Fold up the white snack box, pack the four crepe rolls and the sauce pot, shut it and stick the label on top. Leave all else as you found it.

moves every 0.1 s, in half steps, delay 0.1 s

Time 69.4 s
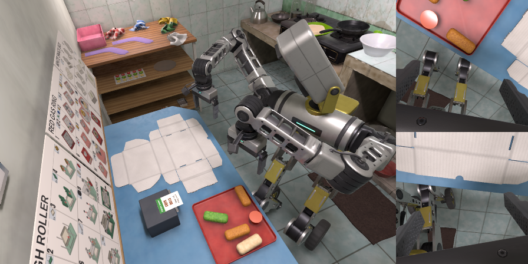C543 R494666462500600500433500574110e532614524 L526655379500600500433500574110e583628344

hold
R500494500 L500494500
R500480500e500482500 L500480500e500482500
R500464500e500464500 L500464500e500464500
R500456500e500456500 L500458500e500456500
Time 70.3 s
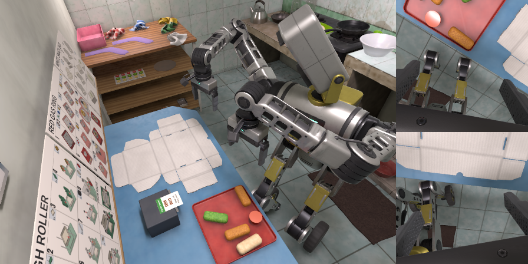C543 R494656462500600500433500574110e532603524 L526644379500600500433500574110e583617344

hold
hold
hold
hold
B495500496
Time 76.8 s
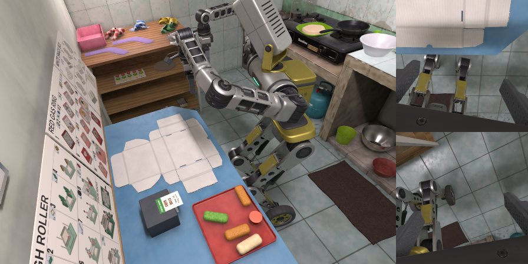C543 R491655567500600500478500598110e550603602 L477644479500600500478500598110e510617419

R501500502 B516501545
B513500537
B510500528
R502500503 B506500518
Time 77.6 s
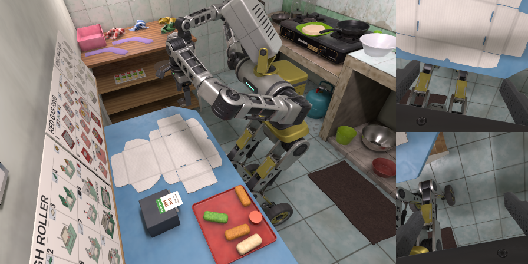C543 R472655551500600500464500593110e529603595 L473644462500600500464500593110e514617409

hold
hold
R500500500500500500482 L512520481500500500487e513496470
R500500500500500500463 L528540461500500500466e529492438
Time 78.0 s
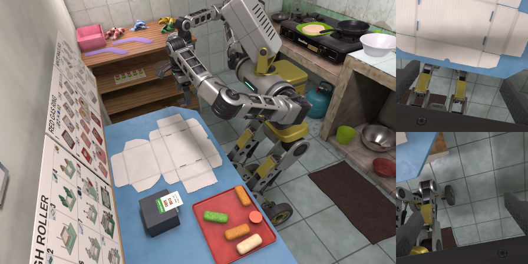C543 R473655551500600500464500593092e530603595 L474647459500600500464500593082e515616407

L542558440e543492418
R500500500500500500478 L550570430500498500478e547512409
L553576427e546534410
R500500500500500500482 L552576425502500499479e547544416
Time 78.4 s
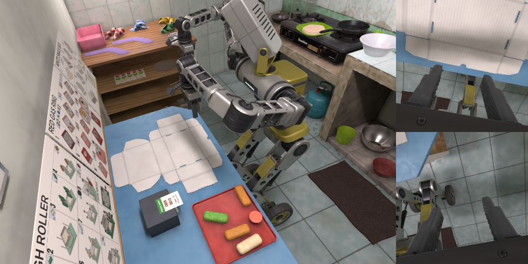C543 R473655551500600500464500593041e529604595 L485663444499600500463500593039e524619388

L553576424e554544421
R500500500500500500481 L553576424499500498479
L554576426
R500500500500500500482 L552572429500498500488
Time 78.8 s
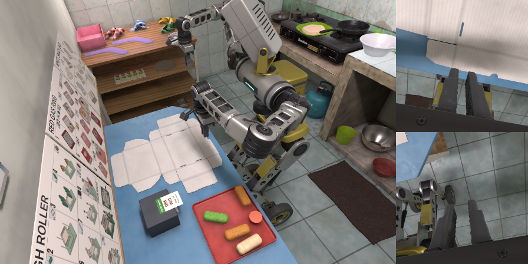C543 R473655551500600500464500593018e530604596 L496678429500600500463500593012e538629371

L541560442
L528542456
L517522477
L507508492499500498500
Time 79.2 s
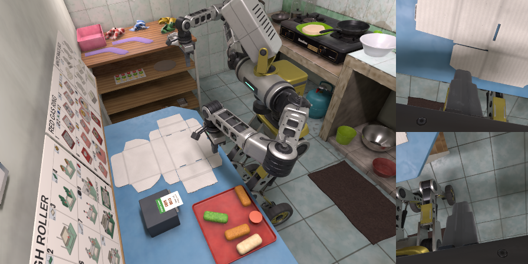C543 R473655551500600500464500593000e530604596 L503687420500600500462499593000e548636364

L500500500
hold
hold
hold
hold
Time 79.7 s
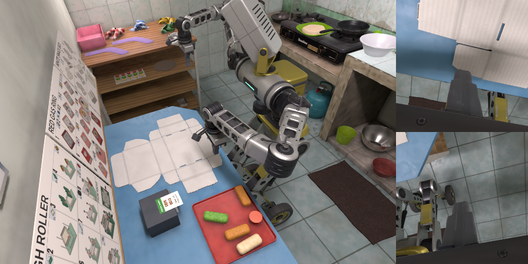C543 R473655551500600500464500593000e530604596 L503687420500600500462500593000e548636364

R498502501498502501500
R497506502496504500500
R495512503490506499500e497524515
R493518504486510499500e497536523
R492522502483512498500e496544525
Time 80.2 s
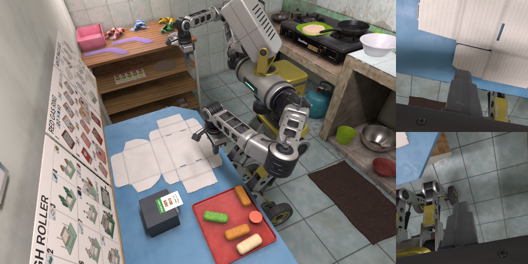C543 R472658552500600493468507595000e529608599 L502687420500600500462500593000e548636364

R490528499480512497500e491552526
R487534493479512496500e487560526
R485538486475512493500e479568523
R483542473474512491500e472572520
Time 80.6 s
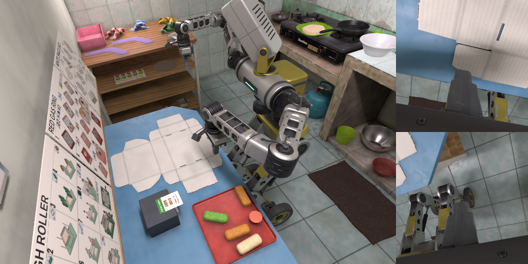C543 R469664551502598479476521595000e526621604 L503687420500600500462500593000e548636364

R481546462476508490500e461572513
R480546449478506489500e454578508
R481544437480502488500e443572497
R483542425481498488500e433564487
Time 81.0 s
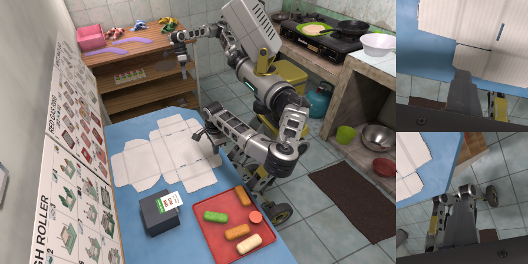C543 R465675539509591459485541590000e516637605 L502687420500600500462500593000e548636364

R486538414486494487500
R488532406492490491500e420546465 Le501500502
R493526403496488493500e420530456 Le502500499
R496520403502488495500e419514450
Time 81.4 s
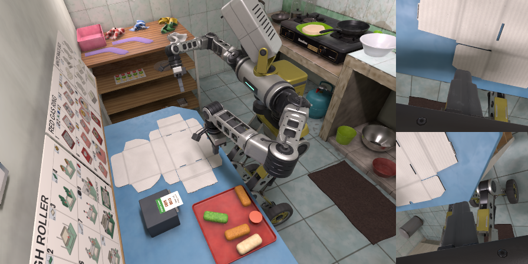C543 R462682522518587454483549586000e499648598 L502687420500600500462500593000e548636364

R501518408507486496500e421500441 Le500502500
R504514413512486500500e426486438
R505512424517488506500e435472433 Le500500500
R503512436521488509500e444462433 Le500500500
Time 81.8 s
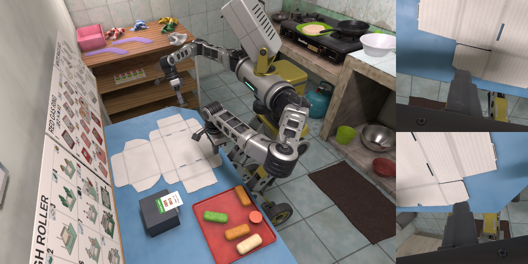C543 R463685502524590462475543587000e482645584 L502687420500600500462500593000e548636364

R500510447522490511500e453456437
R499508457521492513500e464450440
R496506468522494515500e474446446
R490502478521496518500e482446448
